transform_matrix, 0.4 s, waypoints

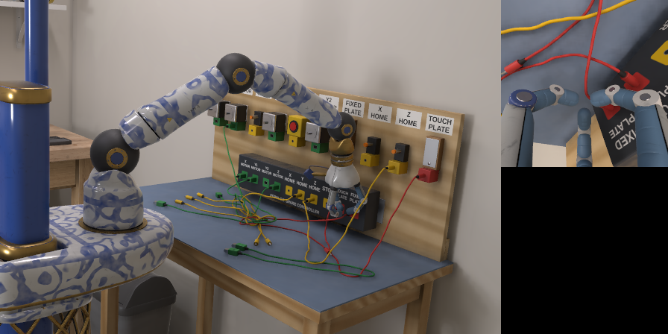R 644 -218 83, 21 2 -98, 97 8 21, 17, tips 0 -16 133, 14 9 132, -14 8 133. Base. Camera -686 -1271 582, 66 72 -23, 74 -66 7
matrix: -0.085 0.975 0.208 0.644 0.996 0.083 0.019 -0.218 0.001 0.209 -0.978 0.083; gripper: 0.017; thumb: 0.000 -0.016 0.133; index: 0.014 0.009 0.132; middle: -0.014 0.008 0.133
base: 0.000 0.000 0.000

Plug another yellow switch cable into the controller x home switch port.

matrix: 0.092 0.978 0.189 0.594 0.996 -0.090 -0.017 -0.216 0.001 0.190 -0.982 0.121; thumb: 0.000 -0.017 0.132; index: 0.015 0.009 0.132; middle: -0.014 0.008 0.132
